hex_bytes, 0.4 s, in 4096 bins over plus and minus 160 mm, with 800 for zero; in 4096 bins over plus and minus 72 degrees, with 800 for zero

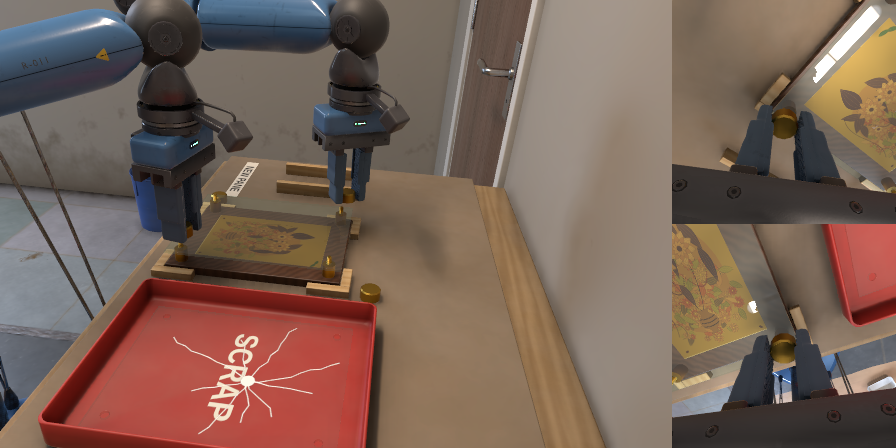R -170 319 571, 0 100 0, -30 0 -95, 24. L 33 318 691, 0 100 0, -92 0 -38, 24. Base. Camera 401, 3 47 88, 100 -5 0

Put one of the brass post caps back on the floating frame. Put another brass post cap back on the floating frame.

7AF7D38037FD80271DD5C7D883E7FE7FF80066BD80800800800
